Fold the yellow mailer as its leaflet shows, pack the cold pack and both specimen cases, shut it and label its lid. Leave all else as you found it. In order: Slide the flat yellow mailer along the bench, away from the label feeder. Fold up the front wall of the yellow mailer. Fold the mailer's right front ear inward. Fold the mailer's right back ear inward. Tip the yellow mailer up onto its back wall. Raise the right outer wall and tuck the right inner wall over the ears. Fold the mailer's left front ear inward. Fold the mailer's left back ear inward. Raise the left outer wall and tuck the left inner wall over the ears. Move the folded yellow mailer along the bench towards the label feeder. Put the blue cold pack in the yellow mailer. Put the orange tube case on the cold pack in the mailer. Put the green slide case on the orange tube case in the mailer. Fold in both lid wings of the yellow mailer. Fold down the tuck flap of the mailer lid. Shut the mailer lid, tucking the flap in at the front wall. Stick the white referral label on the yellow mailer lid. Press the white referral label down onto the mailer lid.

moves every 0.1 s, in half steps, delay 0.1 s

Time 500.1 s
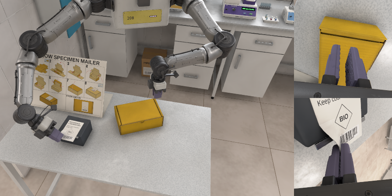C544 R406716407570570486568429484000e372643485 L516702465500600500528500404013e591644494

R507494504
R507476508
R507460513
R503452513
R505440516
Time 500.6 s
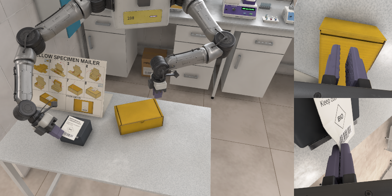C544 R408710409569571486569429486000e369640487 L516702465500600500528500404013e591644494

R515432523500498500500
R543440531500492500500
R577460535500486500500e489470503
R605480536500482500500
R618492534501480498500
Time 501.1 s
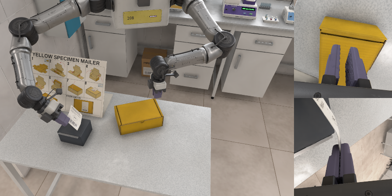C544 R418697416570571490570430490000e362632492 L516702465500600500528500404013e591644494

R621500535501478498500
R624500535500478500500
R622500534500478500500e540510458
R622500534500478500500e543504457
R621502535500480500500
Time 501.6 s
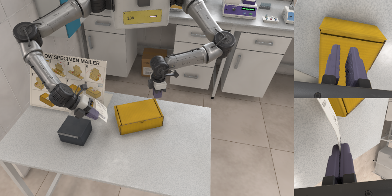C544 R450697425570571504571429504000e369633484 L516702465500600500528500404013e591644494

R620502537500480500500
R617504535501480498500
R611504530500482500500e564512454
R604508529500484500500e565508457
R598510528500486500500e565510461
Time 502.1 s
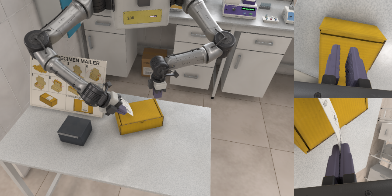C544 R480698434569571516569430516000e384637472 L516702465500600500528500404013e591644494

R594514528500488500500e567516467
R586512524500488500500e565514470
R555508515
L500500500
R497500501500500500500
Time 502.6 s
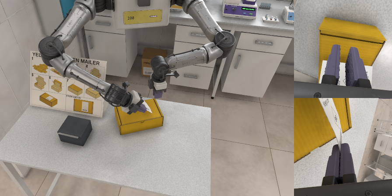C544 R500700440567571522567429522000e400639464 L516702465500600500528500404013e591644494

hold
R500504500
R495522497
R487542495 L496502498
R478550495 L474512493
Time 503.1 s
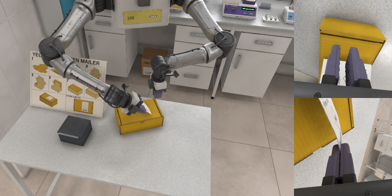C544 R498703440567571522567429522000e400640465 L516702465500600500528500404013e591644494

R474546493 L450524488
R475542492 L434530484
R483538494 L434532484
R495524497 L442532486
L451532486
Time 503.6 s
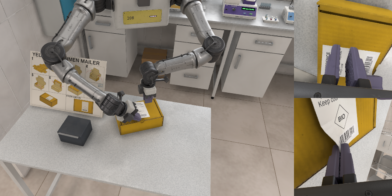C544 R493714438567571522567429522000e399648468 L503709462500600501528500404013e579648490

L463532488
L474532493
L488528498
R499500502 L496520500
L501512498
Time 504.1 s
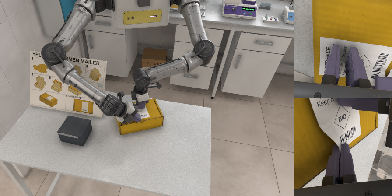C544 R493715438567571522567429522000e400648468 L495717460500600500528500404013e569653490

hold
hold
R500494500500500500515
R500492500
hold
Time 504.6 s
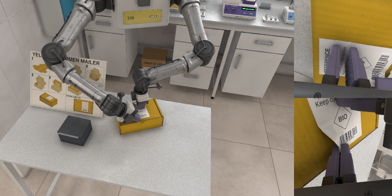C544 R493715438567571521567430522000e399648468 L495717460500600500528500404013e569654490

hold
hold
R496496498
R480480494e485482499
R463462488500500500540e470470502 L502502501
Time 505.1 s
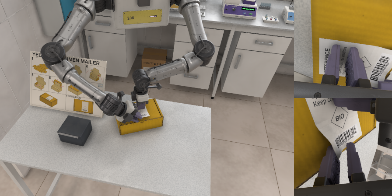C544 R493713438567571522567429522015e399648468 L495717459500600500528500404013e569654490

R447452481500500500540e460468508 L502492501
R439450480500498500540e457470514 L496480500
R429450472500498500540e456470516 L467482490
R423450467500500500540e454472519 L438496481
R415452465502500501533e455472522 L445512485
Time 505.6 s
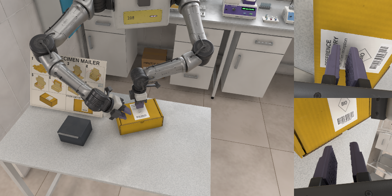C544 R478701432567571522567429523028e389640470 L491715458500600500528500404013e567652489

R421456470e463474519 L475520496
R454472481 L502518501
R486490493 L504506500
L504490500
L505480494
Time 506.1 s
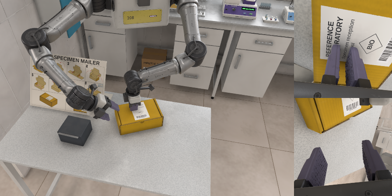C544 R465693427567571523567429522057e382635474 L486717457500600500528500404013e559654488

L513482457
L522498423
L519514438
L507524474
L500520500e494502499
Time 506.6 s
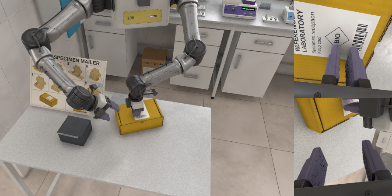C544 R465693427567571523567429522057e382635474 L490716446500600500528500404013e558652487

L499506502
L500488500
L505476503
L535480511
L563496517
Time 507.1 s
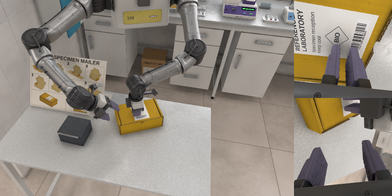C544 R465693427567571523567430522057e382635474 L490715446500600500528500404013e558650487

L555516515
L523526507
L496520503
L496508500
hold
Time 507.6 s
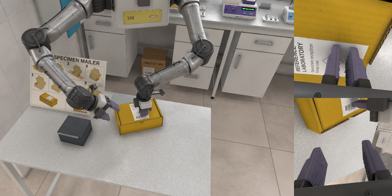C544 R465693427567571523567430522057e382635474 L498718449500600500528500404013e567652489

hold
R500500500 L504468505500500500540
L509432509500500500540
L521414520498500499540e545454492
L534422534500500500540e557456498
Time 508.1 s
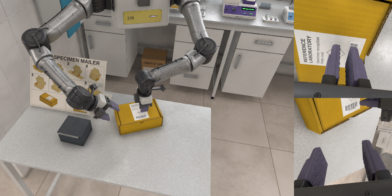C544 R465693427567571523567429522057e382635474 L500709450500600500528500404013e570649488

L542430544500500500540
L545432548
L545432548
L541436543
L526460529
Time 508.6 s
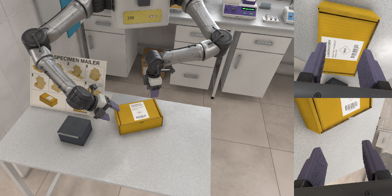C544 R465693427567571523567429522057e382635474 L510691461500600499528499404055e586640490

L510486512
hold
hold
hold
hold
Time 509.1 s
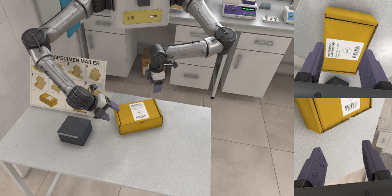C544 R465693427567571523567429522057e382635474 L513687464500600500528500404055e590637491

hold
hold
hold
hold
hold
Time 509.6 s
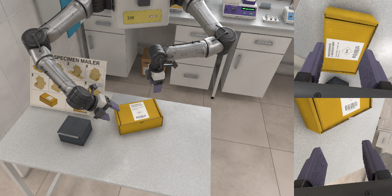C544 R465693427567571523567429522057e382635474 L513687464500600500528500404055e590637491

hold
hold
hold
hold
hold
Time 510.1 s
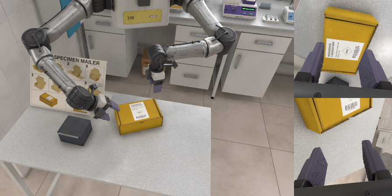C544 R465693427567571523567429522057e382635474 L513687464500600500528500404055e590637491

done
